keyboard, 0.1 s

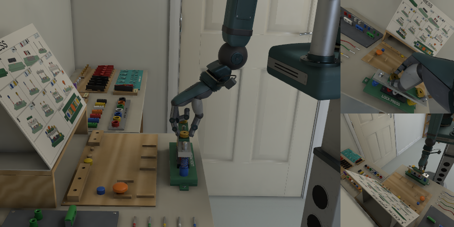R 50 432 953, -2 98 -18, -100 -1 7, 9, tips 15 30 124, 15 64 125, 6 45 63. Base. Camera 558, 1 37 93, 100 -3 0

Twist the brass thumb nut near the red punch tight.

> z2 thumb 0 -3 -1 index 0 2 0
